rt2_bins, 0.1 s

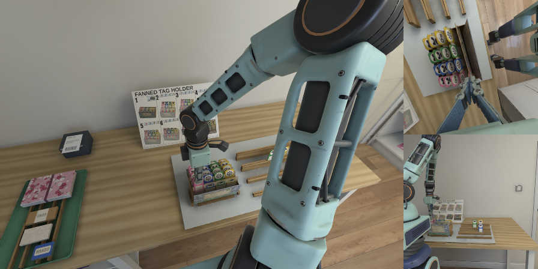R 368 27 180, -5 0 -100, -100 0 5, 0. Base. Head -15 45. Camera -2 114 783, 68 -18 -71, -26 -97 0

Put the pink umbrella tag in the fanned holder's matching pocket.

0 127 128 121 128 128 128 255 128 128 128 128 128
